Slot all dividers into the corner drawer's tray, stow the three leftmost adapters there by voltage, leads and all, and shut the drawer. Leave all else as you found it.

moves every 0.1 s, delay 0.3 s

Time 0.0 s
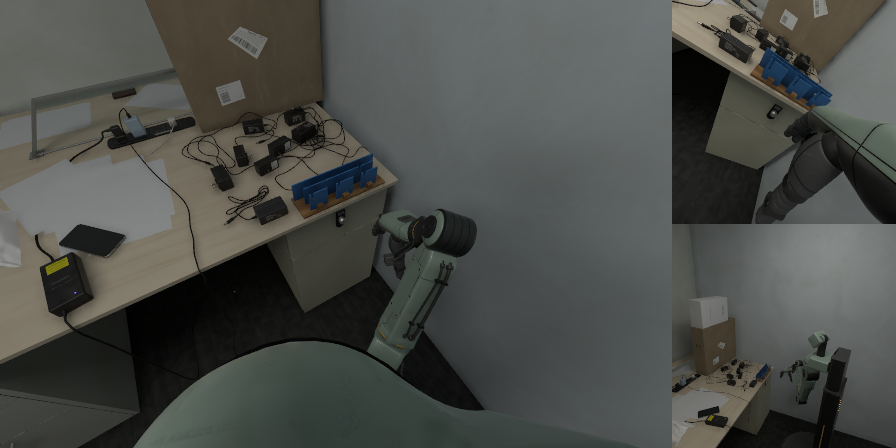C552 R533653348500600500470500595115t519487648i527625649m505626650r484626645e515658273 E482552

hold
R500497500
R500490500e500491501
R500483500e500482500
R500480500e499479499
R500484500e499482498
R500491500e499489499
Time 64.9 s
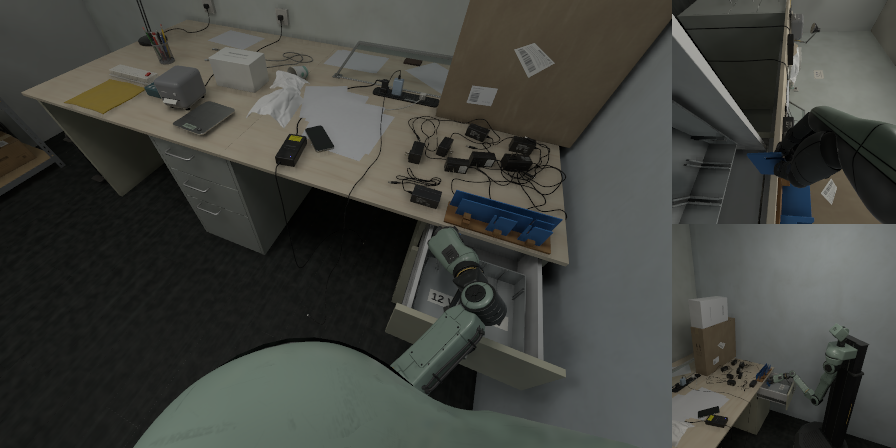C552 R583666364553557563437477574000t519547649i531564650m508566649r486552568e512662256 E482552

R505506501490485502500
R505504501490485503500
R504503501490484504500
R504504503492486504500
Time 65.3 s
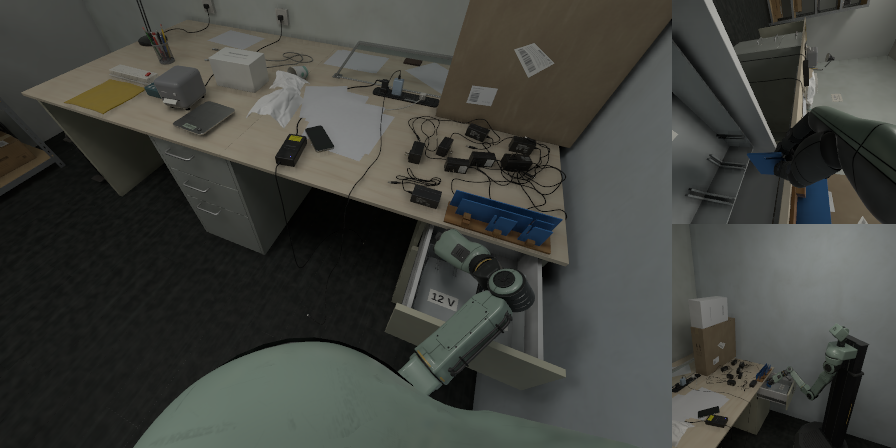C552 R585672364537568563419490558000t519547649i531564650m508566649r486552568e525658264 E482552

R505506506494490503500
R504508507496494502500
R503507507498498501500
R502505505
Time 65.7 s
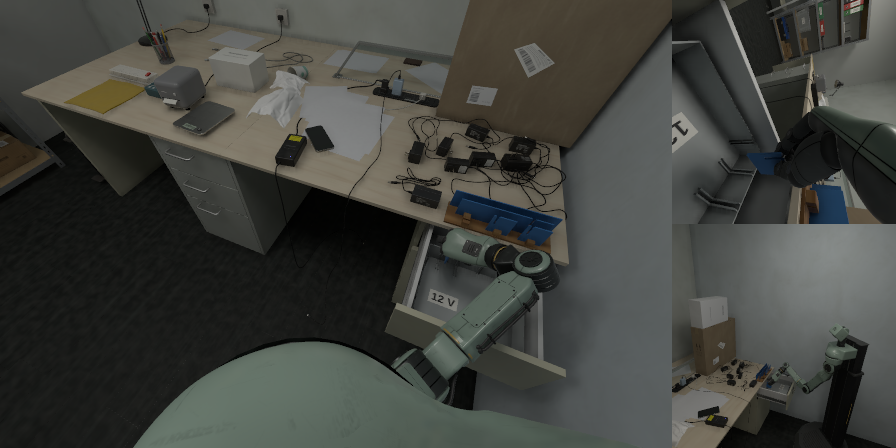C552 R586674365519578560408492539000t519547649i531564650m508566649r486552568e538650273 E482552

R501502503
R501500501
hold
R500500500
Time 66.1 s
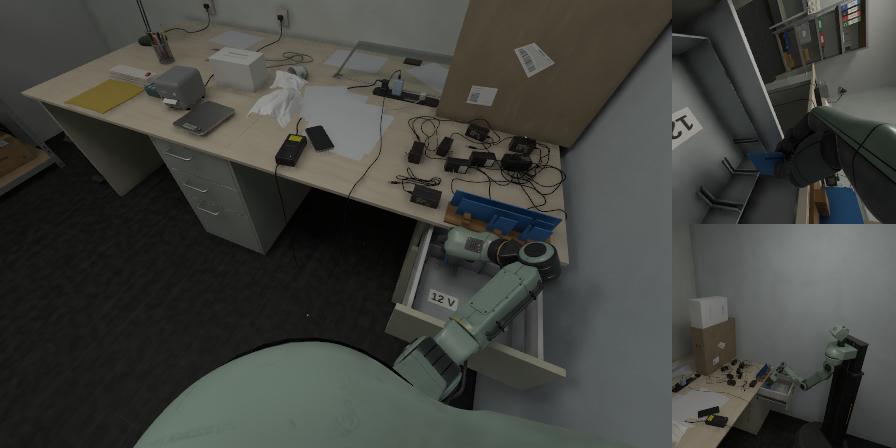C552 R587677367514580558406491534000t519547649i531564650m508566649r486552568e542647277 E482552

hold
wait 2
R499502500500503502500
R499504501500505504500
R499506501
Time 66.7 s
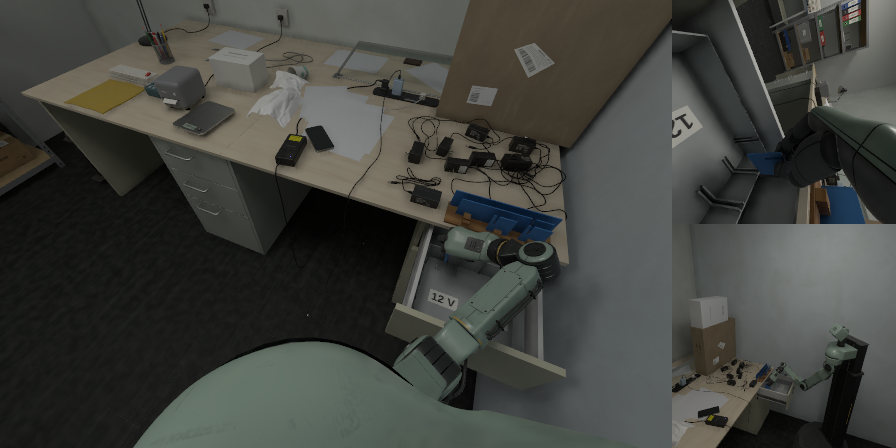C552 R587678368514580558407492535000t519547649i531564650m508566649r486552568e542646277 E482552

R499508500
R499508500500501500500
R499508501
R498511502
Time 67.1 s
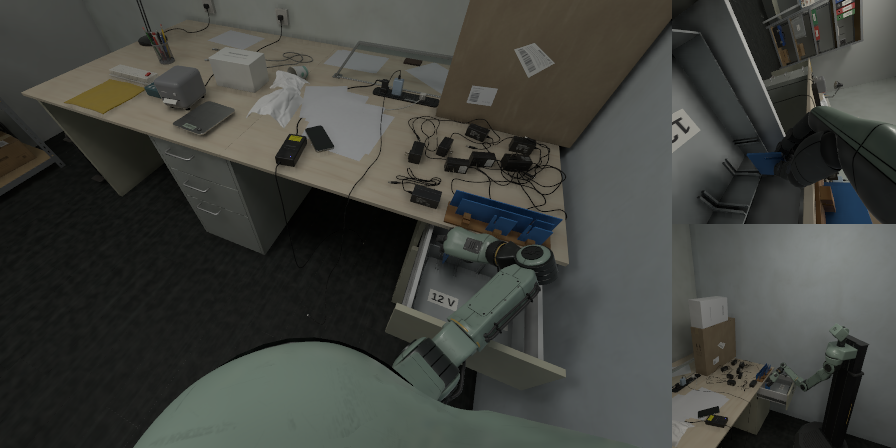C552 R587679368514581557409488539000t519547649i531564650m508566649r486552568e541647277 E482552

R498514502
R498518501
R499520500
R500519500
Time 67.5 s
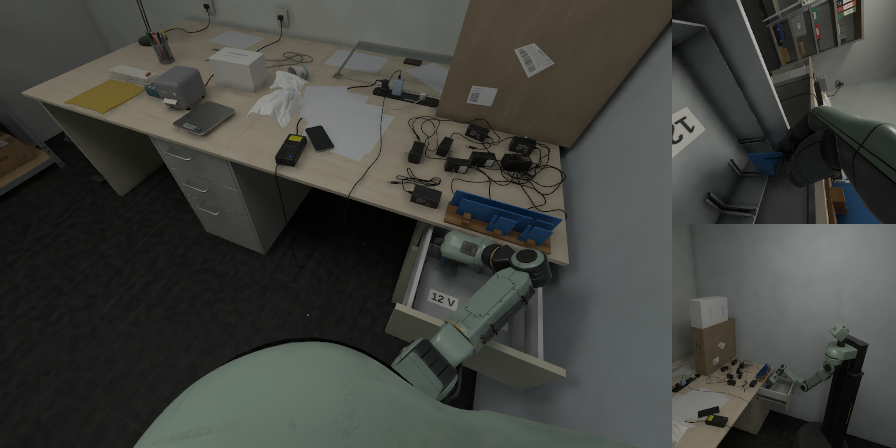C552 R587685369514581557409488540000t519547649i531564650m508566649r486552568e540648276 E482552

R500517499
R500514499
R499510500
R499505500
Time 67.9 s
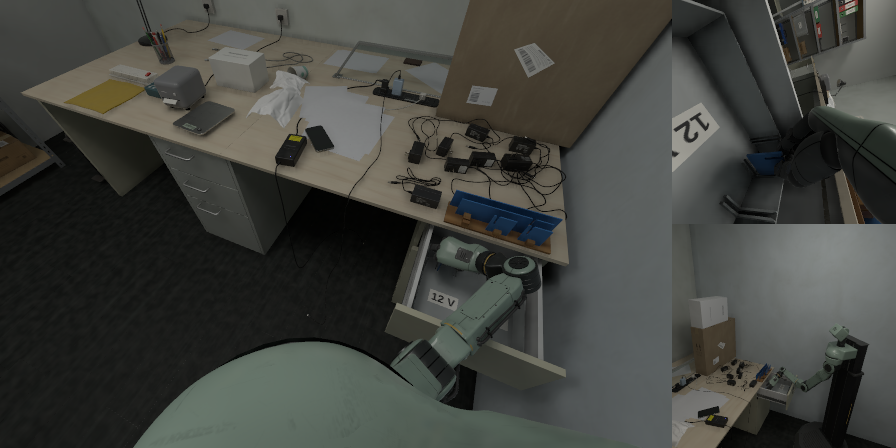C552 R586693369514581557409488539000t519547649i531564650m508566649r486552568e540648276 E482552

hold
hold
Rt502510497i499494498m500496498
Rt501500500i500499500m500499500
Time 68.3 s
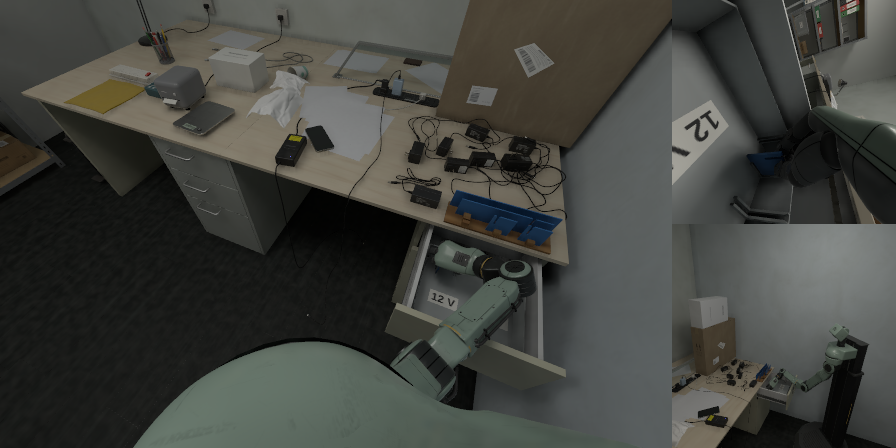C552 R586697369514581557409488539000t519547648i531564650m508566649r486552568e539648276 E482552

Rt500499500i500501500m500501500
hold
Rt500500499i500501500m500501500
Rt500499500i500501500m500501500
Rt500495500i500507500m500505500r500500501
Rt501492500i500511500m500508500r500498505
Rt501494500i500507499m500506500r500497508
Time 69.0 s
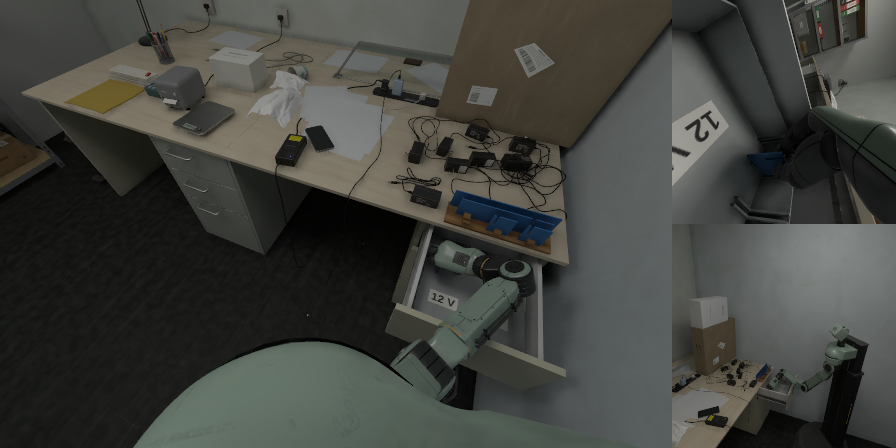C552 R586697369514581557409488540003t518545649i531566651m508567650r486552568e539648276 E482552

Rt501498500m500502500r500497508
Rr500499506
Rm500501501r500500504
R500496500r500500503
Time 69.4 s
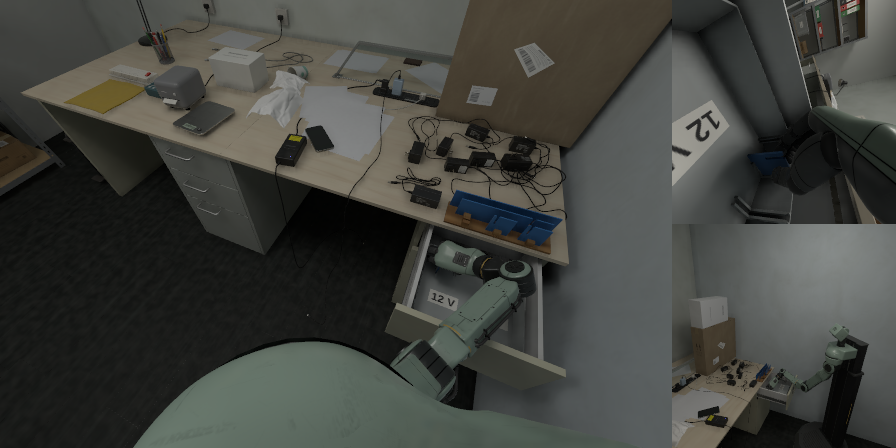C552 R586697369514581557409488540017t519538649i531574650m508573649r487549574e539648276 E482552

R500489499m500502501
R499479497
R497470495m500500499
R497465492
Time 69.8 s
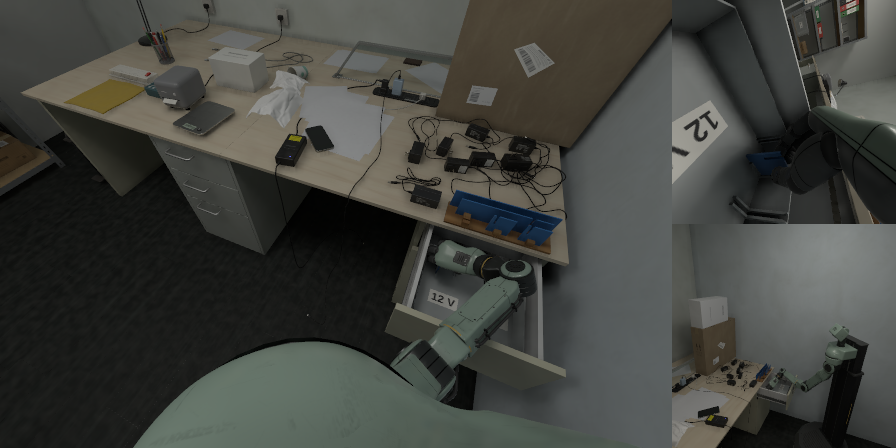C552 R586696369514581557409488539016t520539649i531574650m508573650r487548579e539648276 E482552

R497463489500502500500m500499500
R498466490501506501500
R501472493501510501500
R504479496501512501500
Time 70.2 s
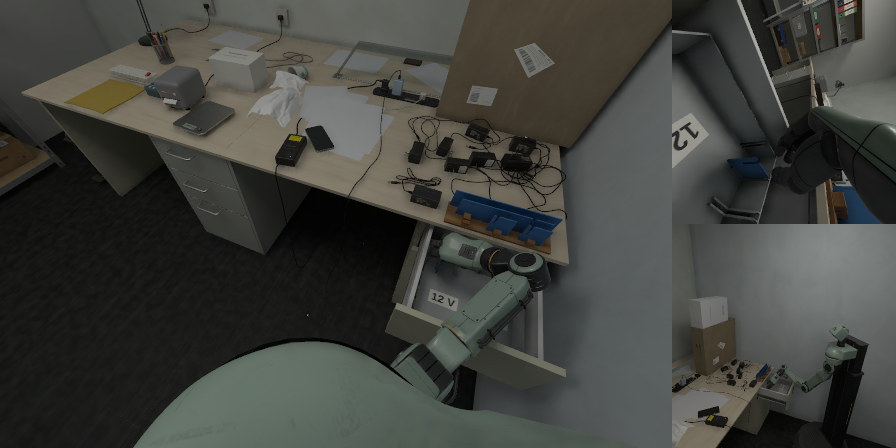C552 R585682366515581557409489540016t520539649i531574650m508574649r487548580e539649275 E482552

R507483498502514500500
R508485499502516500500
R508486500501516500500
R508486501502516500500
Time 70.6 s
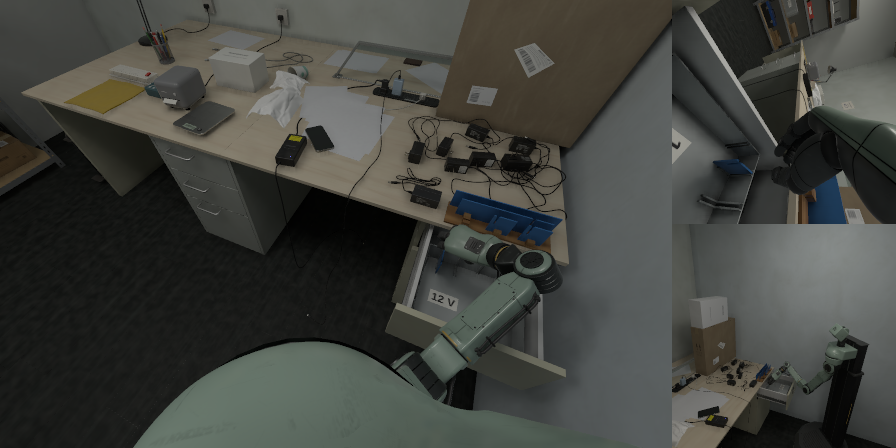C552 R587670363523580555417487554016t520539649i531574650m508574650r487548580e535652271 E482552

R508487501502517500500
R509488501501518500500
R509488501501517500500
R509487501502517500500
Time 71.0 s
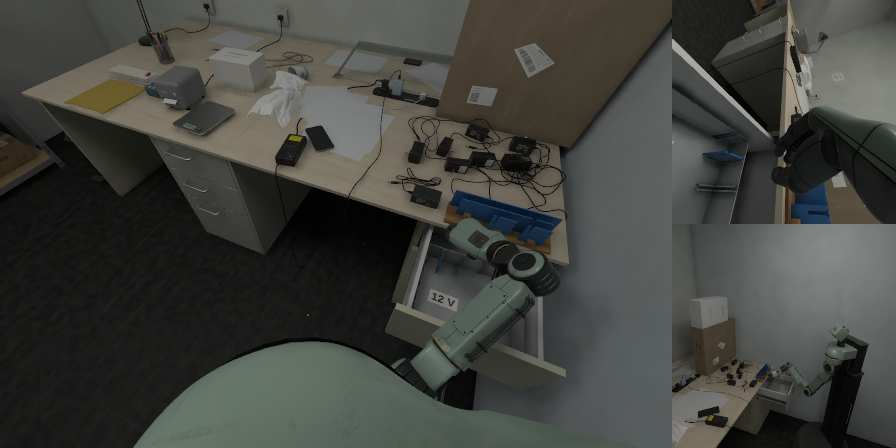C552 R591664363537579549433485573016t520539649i531574650m508573650r487548580e531655269 E482552

R509487501502517500500
R509487501502517500500
R509487502502517500500
R509487502501517500500
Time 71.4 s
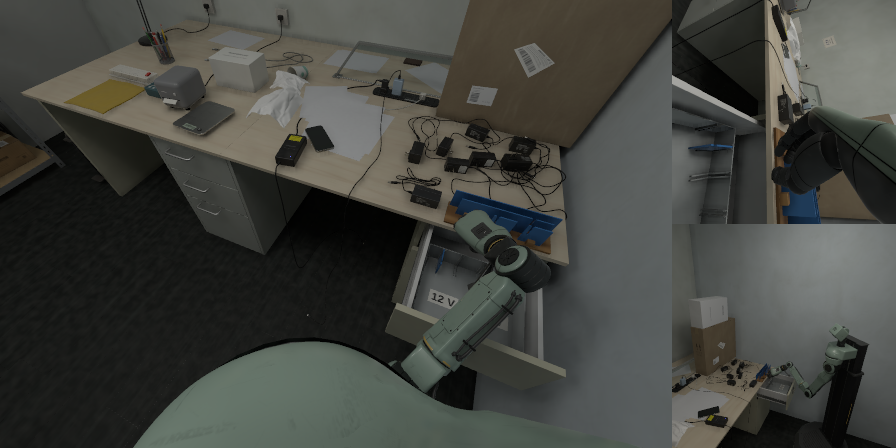C552 R596658363548579539455483588016t520539649i531574650m508573650r487548580e527656268 E482552

R509487501501517499500
R509487502501517499500
R509488502501517500500
R511488503502517500500
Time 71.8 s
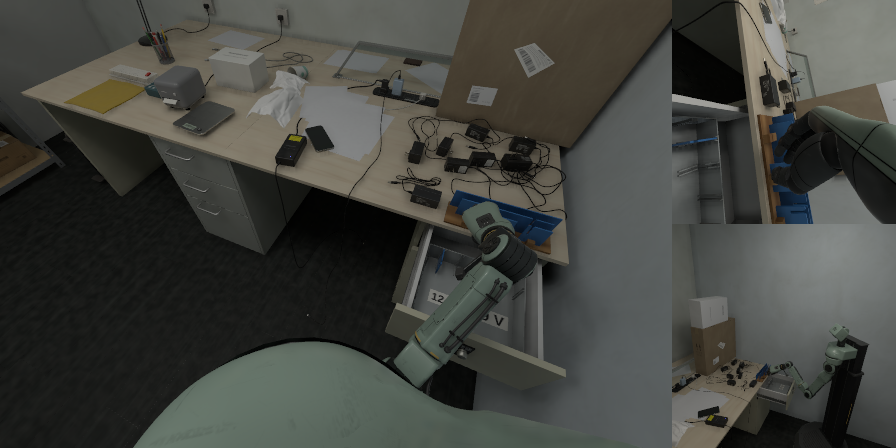C552 R600652363556578527480481596016t520539649i531574650m508573650r487548580e525657269 E482552

R512488504502517500500
R513489507501515499500
R514490510501513499500
R516493514501510500500
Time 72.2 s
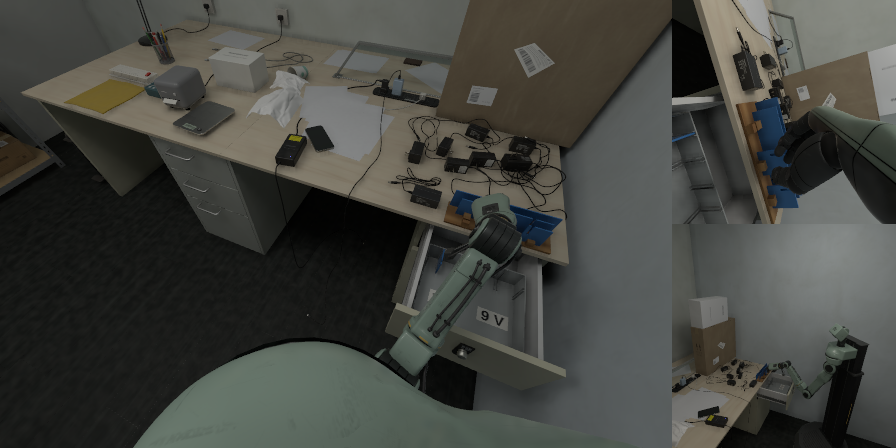C552 R605647363561578515503479598016t520539649i531574650m508573650r487548580e525656273 E482552

R518499518500505500500
R516501518
R511501514500500499500
R506501508
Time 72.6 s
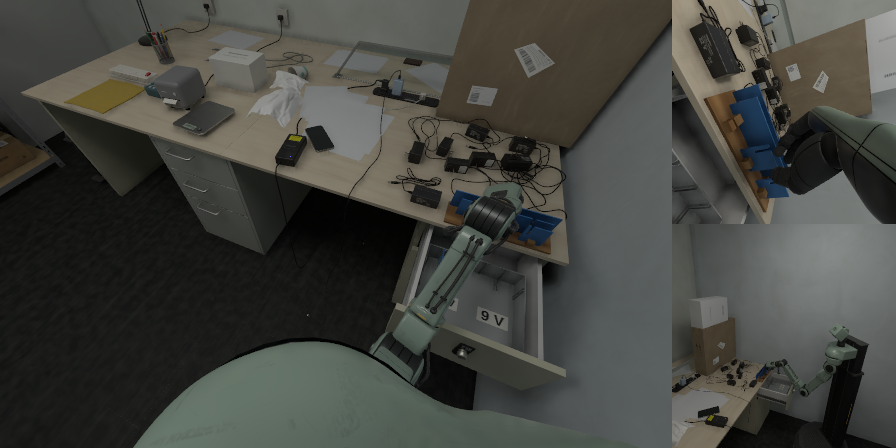C552 R613643368562578503524477594016t520539649i531574650m508573650r487548580e527652281 E482552

R503501503
hold
R500500500
hold
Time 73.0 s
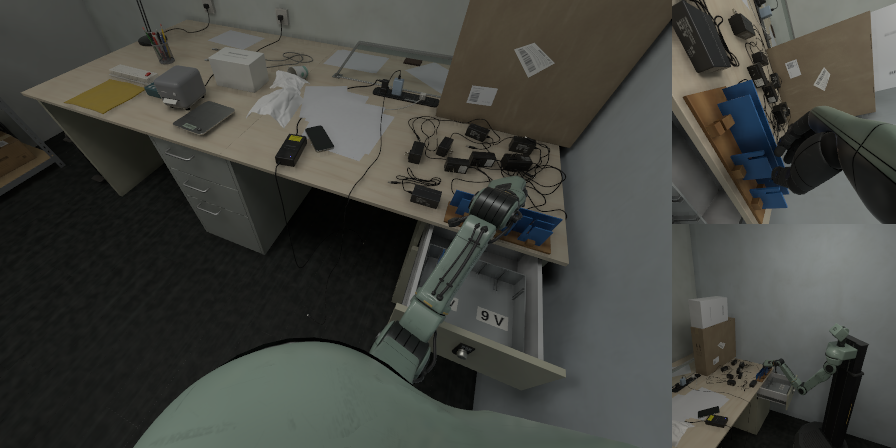C552 R617644373563578502524478594016t520539649i531574650m508573650r487548580e531648285 E482552

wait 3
R502510501
R503520501
R502521500
R500516500t500502500i500499500m500498500
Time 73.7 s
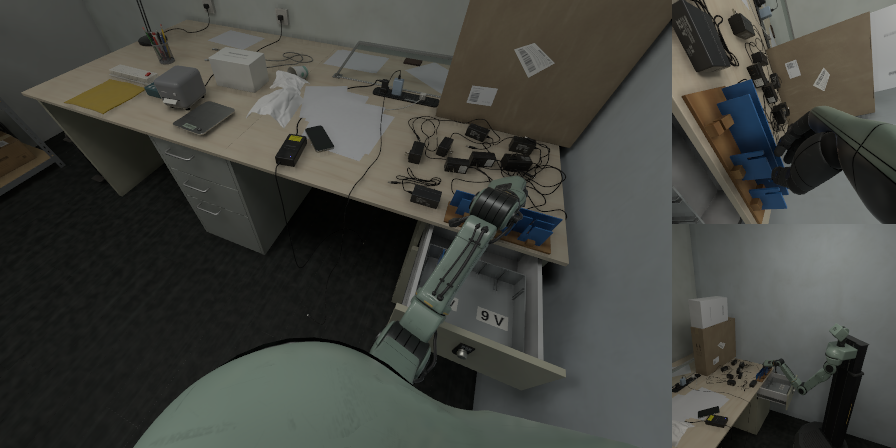C552 R617644373563578502524477594016t520539649i531574650m508573650r487548580e531648285 E482552

R500509500t500505500i500496500m500494500
R500502501
Rt500505500i500496500m500494500
R500499501t500504500i500496500m500494500
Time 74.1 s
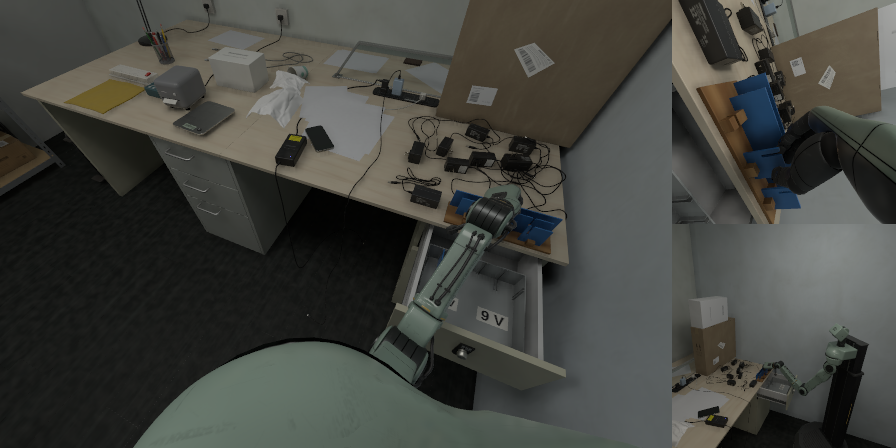C552 R618652373563578502524478594015t520539649i531574650m508573650r487548580e529650283 E482552

Rt500504500i500496500m500494500
Rt499500500i500495500m500499499
Ri500495500
Rt500502499i500499500m500497499
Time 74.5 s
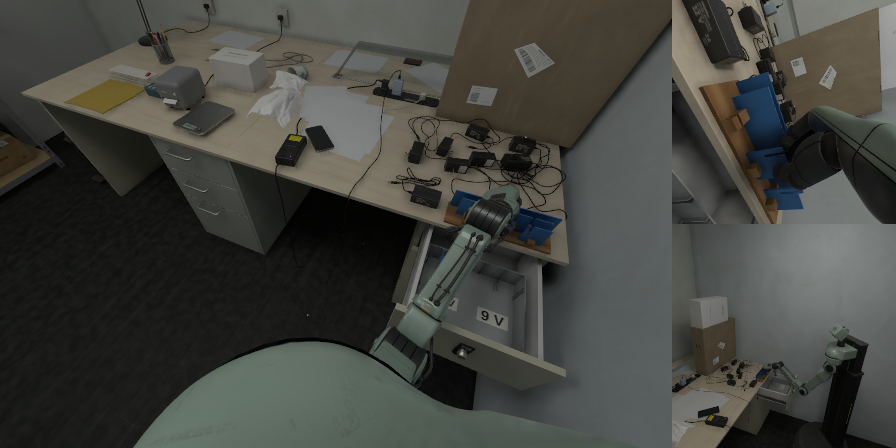C552 R618653374563578502524477594004t520544649i531569650m508566651r487548580e529650283 E482552

R500500500499501501500t501509497i499499499m499494498r500500499
R500498501497503502500t502516495i499497498m499491497r500500497
R500495502494505503500t502520493i498494497m499491495r500500496
R501491502492506503500t502518494m499491496
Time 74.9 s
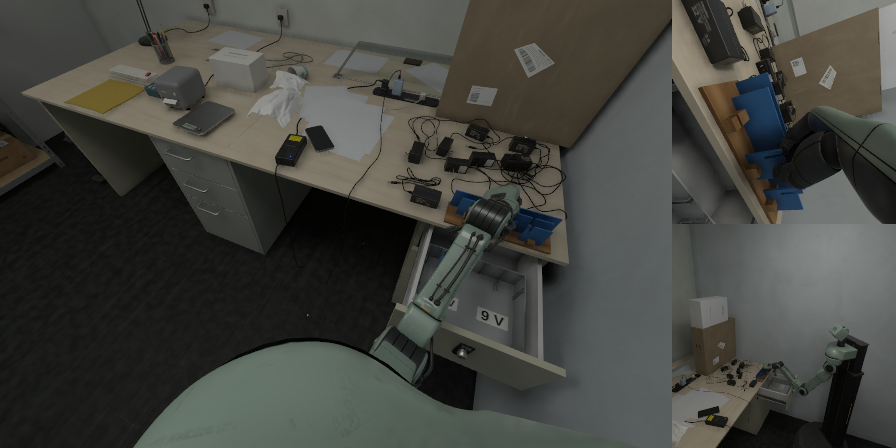C552 R618653374563578502524477594002t519543649i531564650m509565650r487548580e529650283 E482552

R501486502492506503500r500500497
R500483502r500500497
R499483499r500500497
R495488488i499493498r500501497
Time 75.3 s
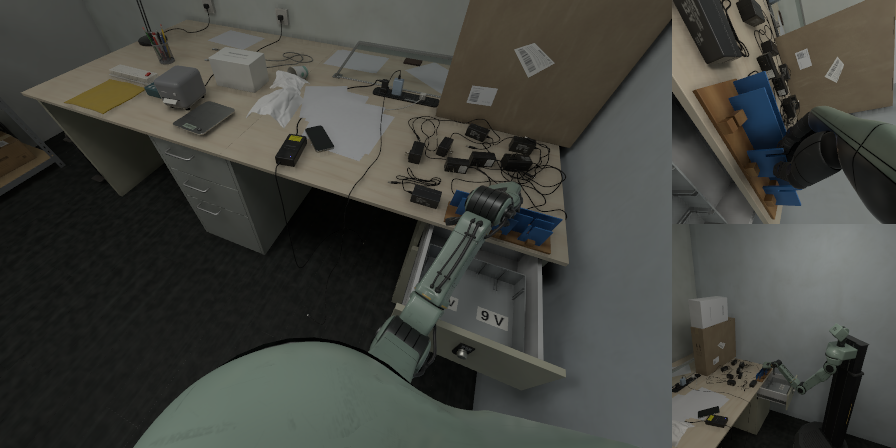C552 R618651374560580492531486594000t520546648i530565649m508564650r487548576e531646289 E482552

R491494479499499500500r500501497
R489499479499494500500
R489503483500489500500t501517494r500501497
R490506486500486500500
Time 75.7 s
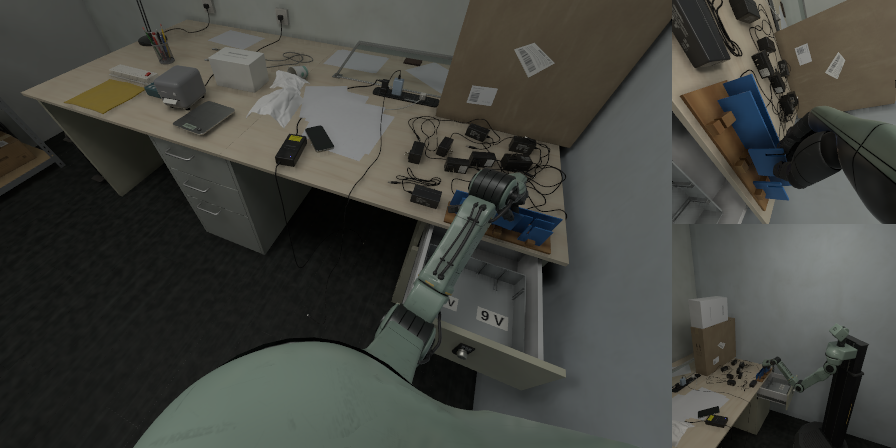C552 R618644373558580487534490594000t520546649i530565649m508563650r487548573e533644292 E482552

R491507489499484501500
R492507492499482501500r500502499
R492508493499482500500
R492508493500482500500
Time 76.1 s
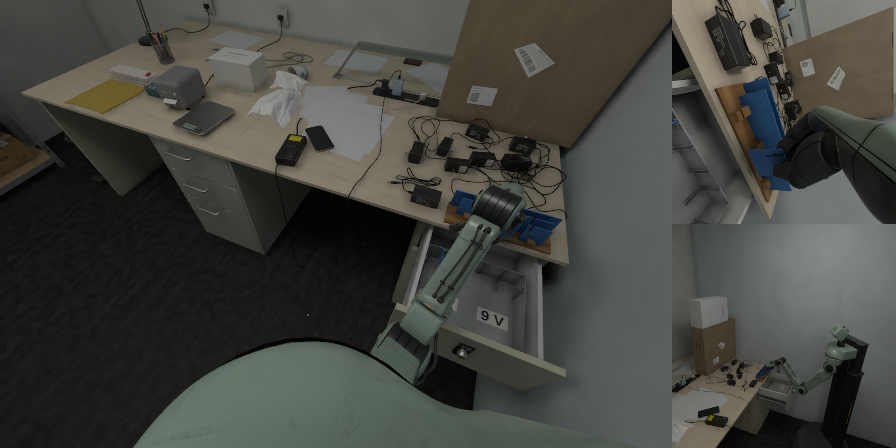C552 R613645364560580496520491598000t520546649i530565650m508563650r487550569e531649284 E482552

R493508493500482500500
R493507494500482500500
R493508494499482501500
R494508494499482501500
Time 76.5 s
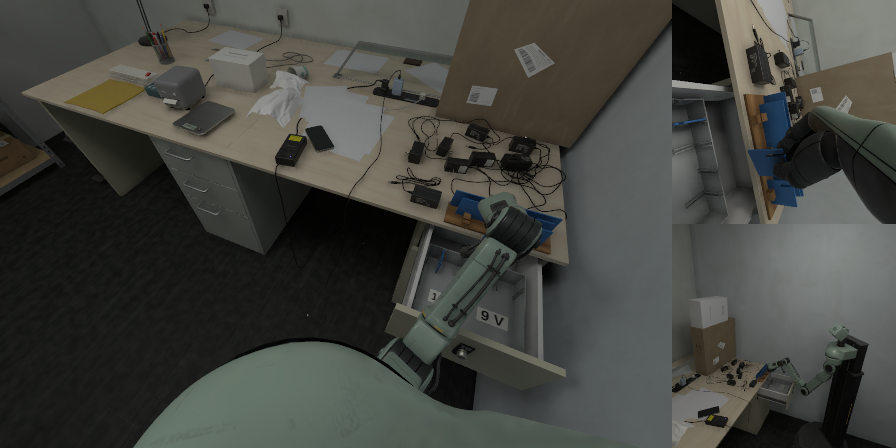C552 R609648362559580511492492599000t520546649i530565650m508563650r487552568e531652277 E482552

R494508494500481500500
R493508494500481500500
R494508494499482501500
R494509495499482501500
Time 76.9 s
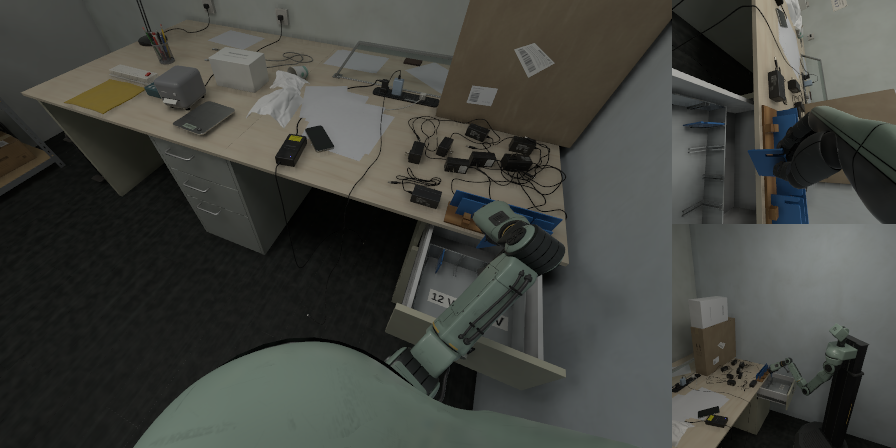C552 R605651360554580526465493594000t520546649i530565650m508563650r487552568e533652273 E482552

R494509495500482501500
R495509495500483500500
R495509496499483500500
R495510496499483501500
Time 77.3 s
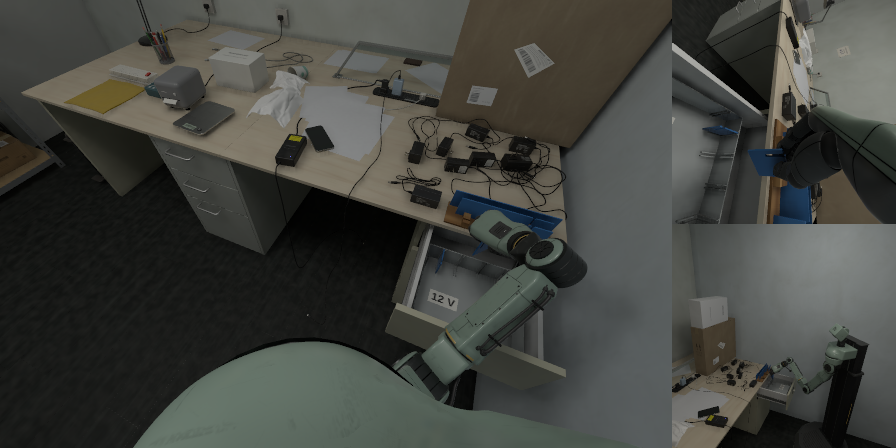C552 R602655358545580540440494580000t520546649i530565650m508563650r487552568e537652271 E482552

R495510497499483501500
R495511498499484500500
R496513499499485500500
R499519502499487500500
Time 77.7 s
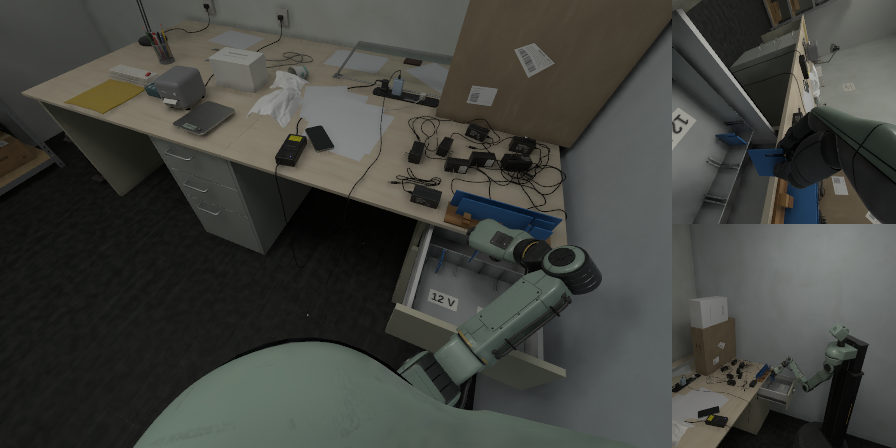C552 R599659356533580550421494561000t520546649i530565650m508563650r487552568e541649271 E482552

R501524506499490500500
R504527512500495500500
R506527515
R505519513
